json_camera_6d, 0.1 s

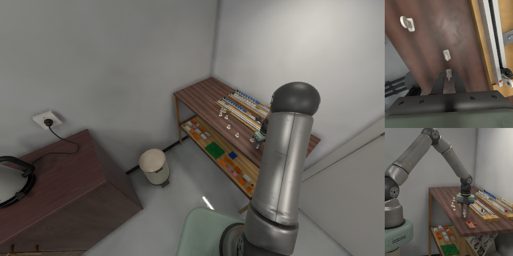R 401 103 836, 0 65 76, 93 -27 23, 22. Base. Camera 1545, 0 -66 -75
{"arm": {"position": [0.401, 0.103, 0.836], "rotation": [-0.356, -0.706, 0.612, 0.935, -0.271, 0.231], "gripper": 0.022}, "base": [0.000, 0.000, 0.000]}

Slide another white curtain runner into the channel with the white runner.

{"arm": {"position": [0.401, 0.103, 0.836], "rotation": [-0.356, -0.706, 0.612, 0.934, -0.271, 0.231], "gripper": 0.000}, "base": [0.000, 0.000, 0.000]}
